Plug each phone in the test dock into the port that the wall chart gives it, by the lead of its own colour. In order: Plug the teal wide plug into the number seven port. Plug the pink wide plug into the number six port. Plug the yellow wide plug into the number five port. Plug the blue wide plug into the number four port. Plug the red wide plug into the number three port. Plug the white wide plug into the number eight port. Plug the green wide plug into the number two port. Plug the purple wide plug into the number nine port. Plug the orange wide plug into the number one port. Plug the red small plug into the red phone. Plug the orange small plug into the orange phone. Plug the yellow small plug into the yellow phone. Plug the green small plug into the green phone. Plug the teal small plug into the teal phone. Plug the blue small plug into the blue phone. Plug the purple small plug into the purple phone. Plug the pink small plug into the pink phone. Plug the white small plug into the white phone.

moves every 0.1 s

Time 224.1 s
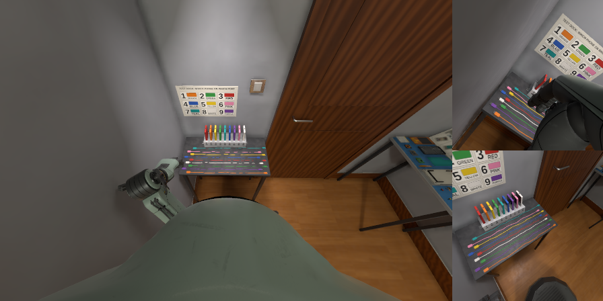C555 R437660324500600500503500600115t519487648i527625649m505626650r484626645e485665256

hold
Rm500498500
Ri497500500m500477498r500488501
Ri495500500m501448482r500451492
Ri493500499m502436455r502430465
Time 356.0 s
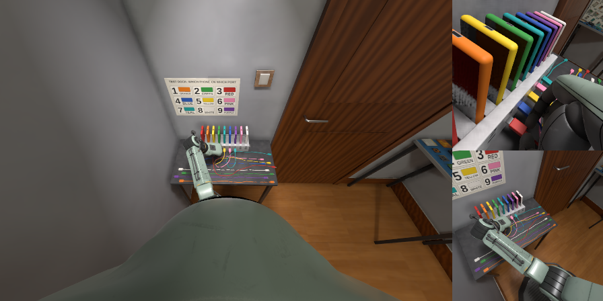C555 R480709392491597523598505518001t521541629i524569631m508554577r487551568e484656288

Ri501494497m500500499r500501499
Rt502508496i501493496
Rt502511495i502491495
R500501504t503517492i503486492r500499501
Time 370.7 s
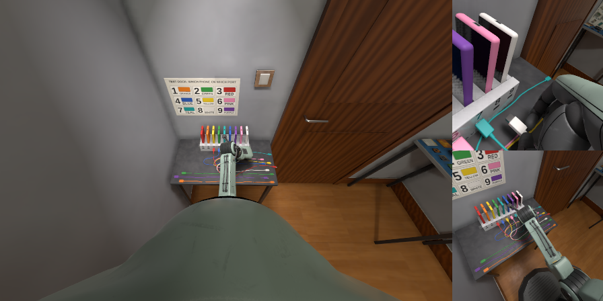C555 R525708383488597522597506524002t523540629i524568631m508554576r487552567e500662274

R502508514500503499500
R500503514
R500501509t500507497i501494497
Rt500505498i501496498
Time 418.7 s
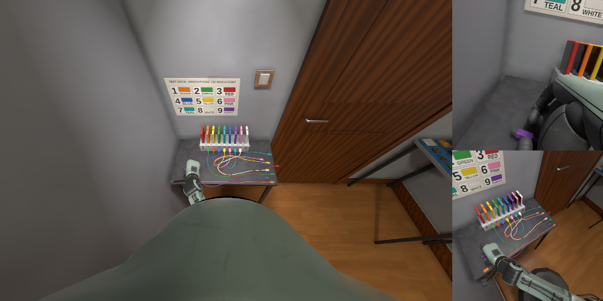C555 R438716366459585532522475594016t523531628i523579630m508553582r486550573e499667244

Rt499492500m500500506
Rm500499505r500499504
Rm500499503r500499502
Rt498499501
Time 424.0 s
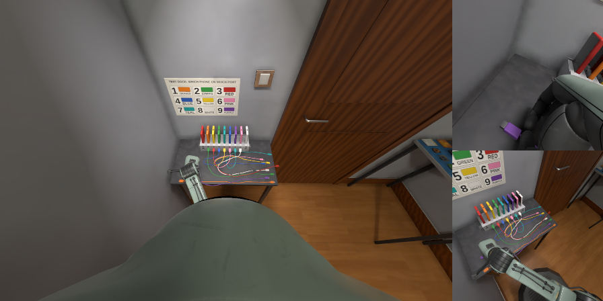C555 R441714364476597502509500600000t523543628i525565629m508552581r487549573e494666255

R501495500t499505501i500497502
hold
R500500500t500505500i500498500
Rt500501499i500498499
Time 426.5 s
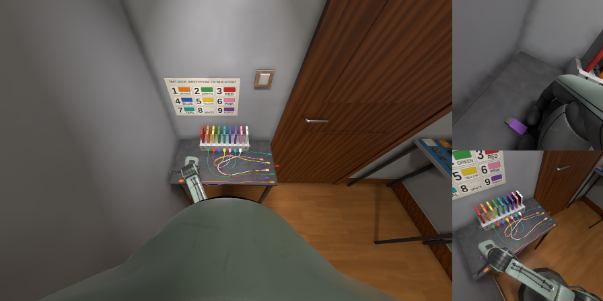C555 R439718365476597501505500600008t522537628i524576630m508552589r487549580e493666256

hold
Ri500495500
Rt500502500i500495500
Rt500502501i500495500
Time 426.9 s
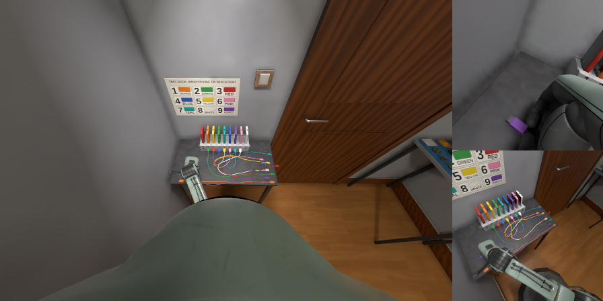C555 R439718365476597501505500600002t522540628i524570631m508552589r487549580e493666256

Rt500498501i500499500
Rt500500499i500499499m500500499r500500498
R500501499t500501499i500499498m500500496r500500496
R500497499t500503499i501496498
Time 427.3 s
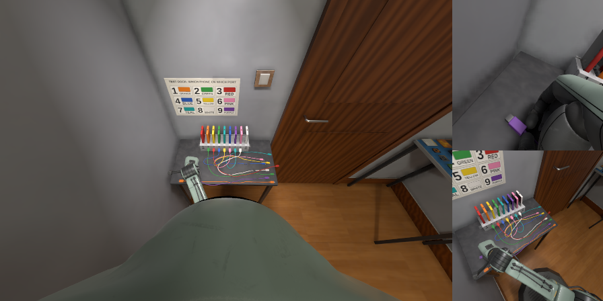C555 R439718365476597501505500600001t522540627i525568630m508552588r487549578e493666256

R500493500m500500496r500500496
R500491500t500501500i500499500m500500496r500500497
R501490500t500501501i500500501m500500496r500500497
R500491500r500501498
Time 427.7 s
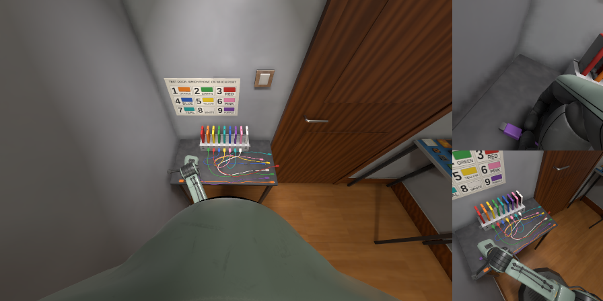C555 R440714365476597501505500600000t522542627i525565629m508552583r487549574e493666256

R500492500i500499500
Rt500503501i500498501m500500508r500499507
Rt500505501i500497501r500499507
R500500500t500505500
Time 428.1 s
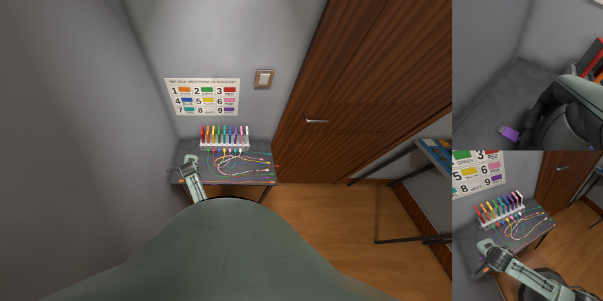C555 R440712365476597501505500600000t522545629i525564631m508552588r487548578e493666256

Rt500505500
Rt500501499
Rt500502499i500497499m500500498r500500498
R502497499r500500497
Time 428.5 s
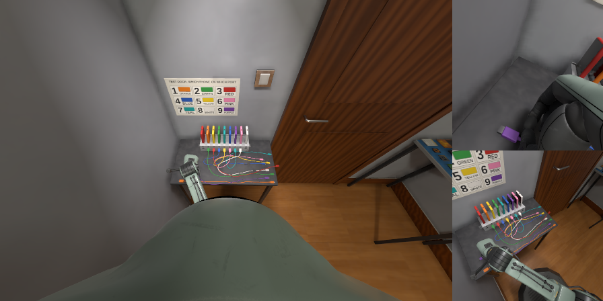C555 R440712365476597501505500600000t522547629i525563631m508552588r487549578e493666256

R508489496t500498499i500503499r500500499
R512485493t500491501i499510500m500500501r500500501
R508490495t500489500i498514500m500500502r500500502
Rr500500502
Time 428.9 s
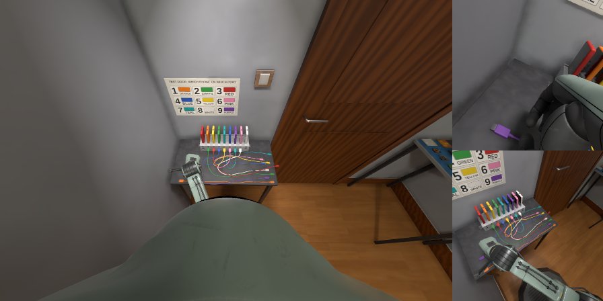C555 R443707363476597501505500600006t522538629i524574631m508552589r487549579e494666254

hold
hold
hold
R497503502499496500500t500501500i500499500
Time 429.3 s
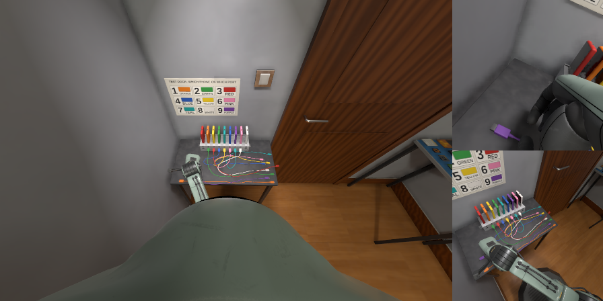C555 R443708363476597501504500600010t522536629i523577631m508552590r487548580e495666254

R493507504497491500500
R491510505496489500500
R490512504496489500500
R492512503497492500500
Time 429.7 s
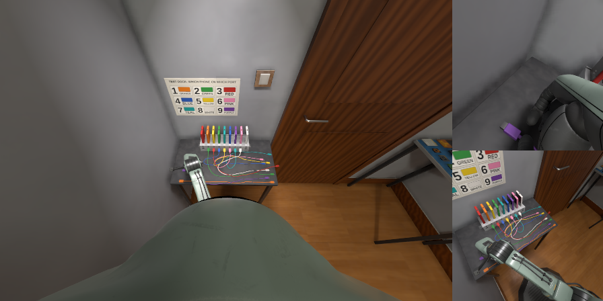C555 R439713364477597491488506599008t522537629i523576631m508552590r487548580e493665260

R496512502499495500500
R499512501
R500512500
R500507500500500500500
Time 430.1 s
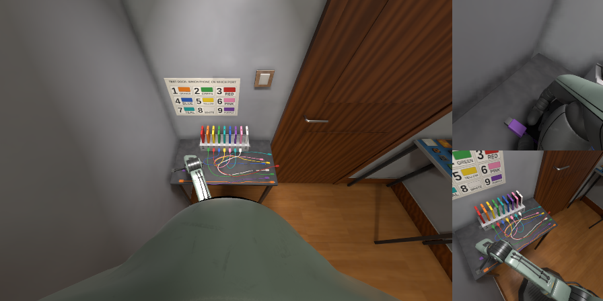C555 R438718365477597490485506599008t522537629i524576630m508552590r487548580e492665261

hold
R500502499
Ri500499500
Rt500504500i501495500
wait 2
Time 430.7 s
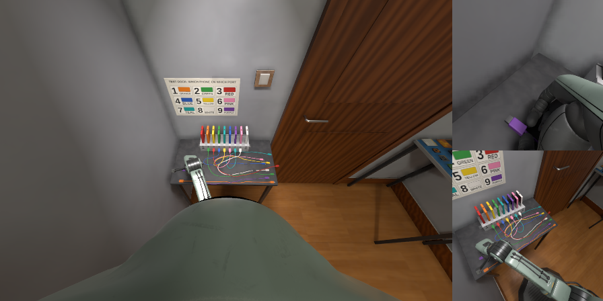C555 R438718365477597490485506599003t522540629i525571630m508552590r487548580e492665261

Rt500503500i500496501
Ri500496501
Rt500502500i500496501
Rt500500499i500499499m500500499r500500499
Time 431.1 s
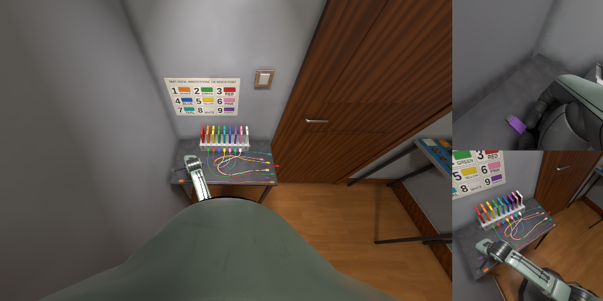C555 R438718365477597491485506599000t522541630i524569631m508552589r487548580e492665261

Rt500502498i500498498m500500496r500500496
hold
Rt501505498i501496499m500500496r500500496
Rm500500496r500500497
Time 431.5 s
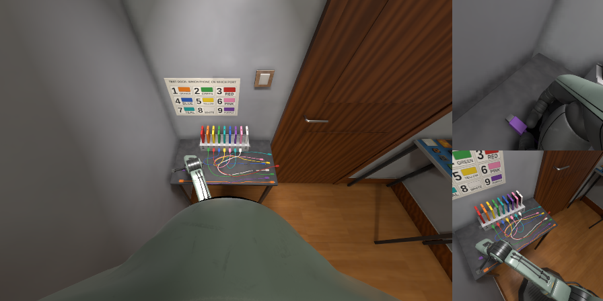C555 R438718365477597490485506599001t522541629i525569630m508552585r487549575e492665261

Rm500500496r500500497
Rt500504498m500500496r500501497
Rm500500496r500501497
hold
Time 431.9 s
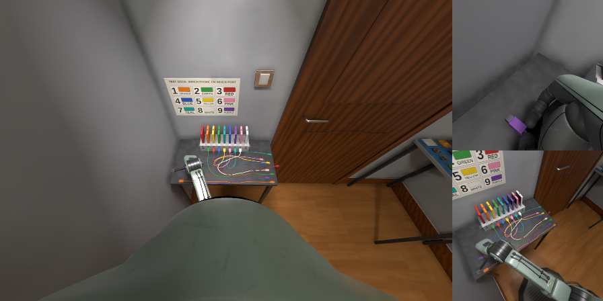C555 R438718365477597490485506599001t522541629i525569631m508552580r487550571e492665261

R499500499m500501498r500501498
R499498499
R500496500
R500495500t500503499i500497499m500500501
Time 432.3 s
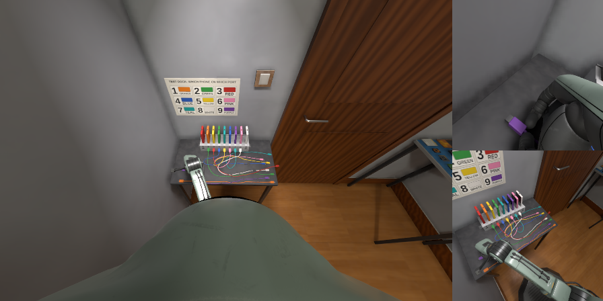C555 R438717365477597490485506599001t522541629i525569631m508553578r486550570e492665261

R500494500m500500502r500500502
R500492500m500500503
R500491500r500499502
R500492500
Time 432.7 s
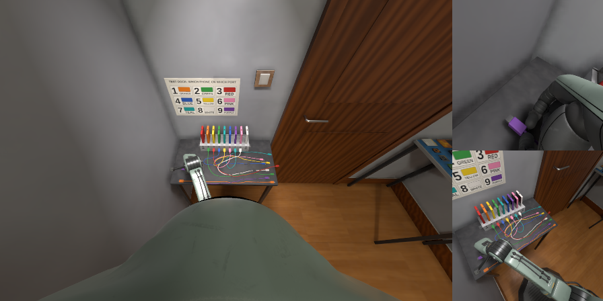C555 R438713365477597490485506599001t522541629i524569631m508553581r487550572e492665261

hold
hold
hold
R499497510500504500500i501497498
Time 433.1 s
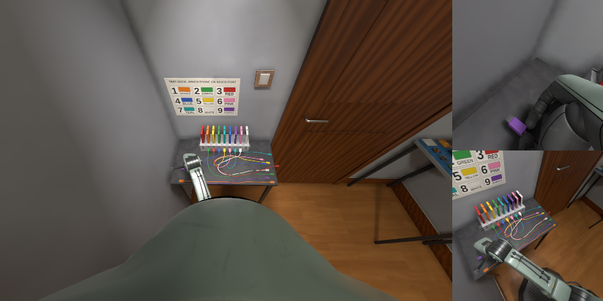C555 R438713365477597490486507599001t522541629i524568631m508553581r487549572e492665262

R497495520500508500500t501504498
R496494523500509500500t501505498i501495498m500500499r500501499
R496494523500509500500i501496498m500500498r500501498
R497494523500509500500
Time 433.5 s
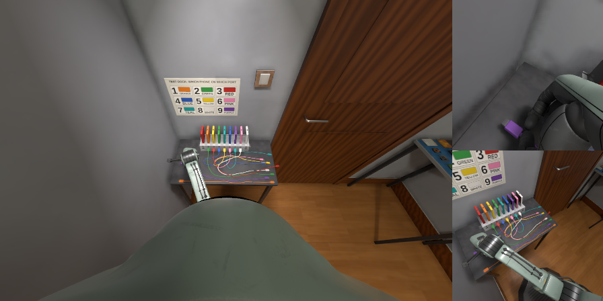C555 R437710375476597493500507600000t523544628i525565629m508553580r486550571e489663269

R497495521500508500500i500497499
R498497513500505500500t500502499m500500498r500501499
Rt499501501i499500502m499499510r500498509
Rt499503502i500499502
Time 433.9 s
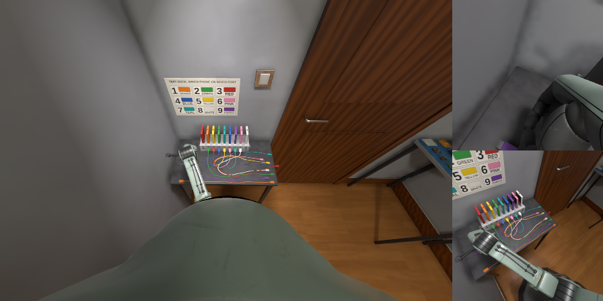C555 R436709380475597494506507600000t523546628i525564630m508552584r487549575e486661274

Rr500498508
Rt500504501i500498500m500501503
Rt500502499i500497499
R503499496500498500500t500499499i500499499
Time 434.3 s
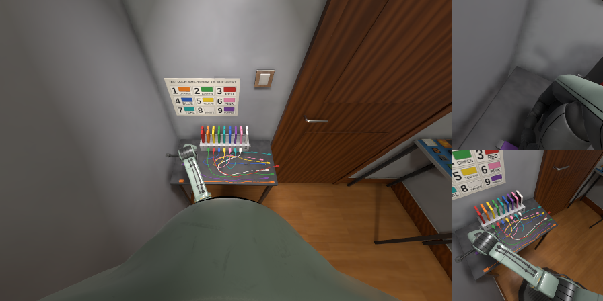C555 R436709380475597494505507600000t522548629i525564631m508552589r487548580e486662274

R507498490500494500500t500494500i499505499
R509497487500492500500t500489499i499511499
R510497487500491500500t500489501i498512500
R507498490500493500500t500493500
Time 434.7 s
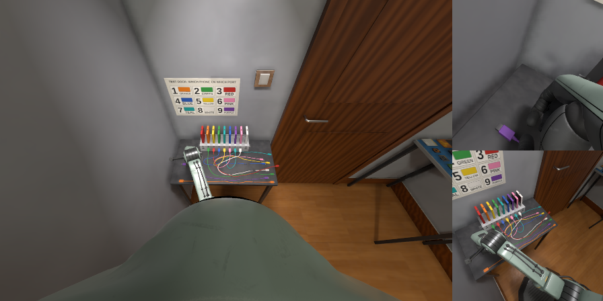C555 R440708374476597492493507600007t522537629i524575631m508553590r487548580e489663270

hold
hold
R499502501
R494508503
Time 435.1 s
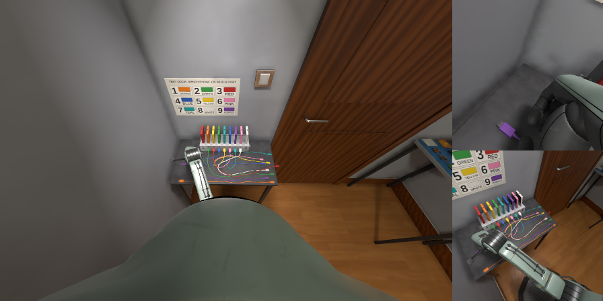C555 R440708374476597492492507599010t522536629i523577631m508553590r487548580e490663269

R489515504
R491516504
R494515502
R498514500
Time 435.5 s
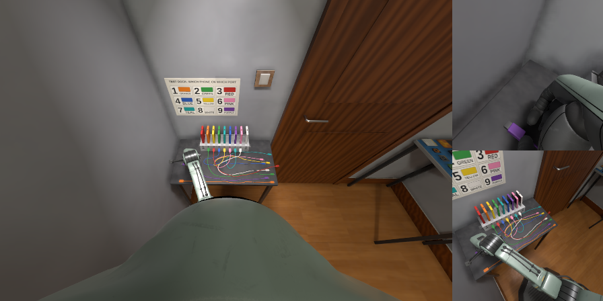C555 R436715375476597491492507599010t522536629i523577631m508553590r487548580e488663271

R500512499
R500507500
R500503500
Ri500501500
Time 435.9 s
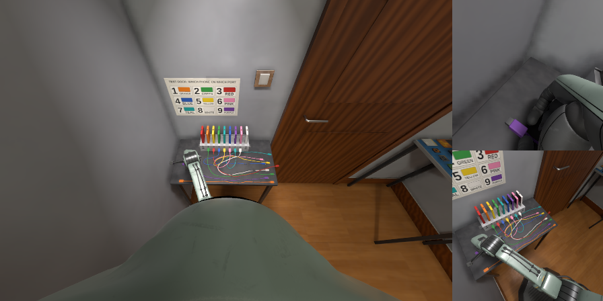C555 R436718376476597492492507599009t522536629i524576630m508553590r487548580e488663271

Rt500502500i500499501
Rt500505500i500496501
hold
Ri500495500
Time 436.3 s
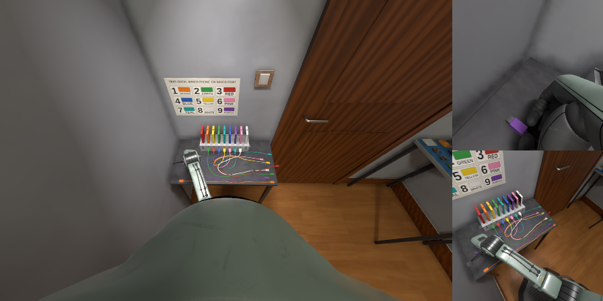C555 R436718376476597492492506600003t522540629i524573631m508553590r487548580e488663271

Ri500495500
Rt500502500i500495500
Rt500503500i500495501
Rt500500499i500499500
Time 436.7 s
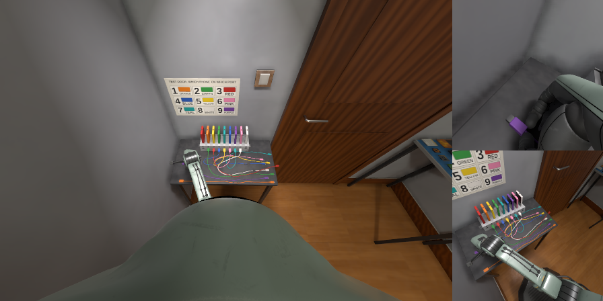C555 R436717376476597492492506600001t522541630i524569631m508553590r487548580e488663271

Rt501503498i501498498m500500497r500501497
Rt501503497m500500496r500500496
Rt501505498i501496499
Rm500500496r500500497
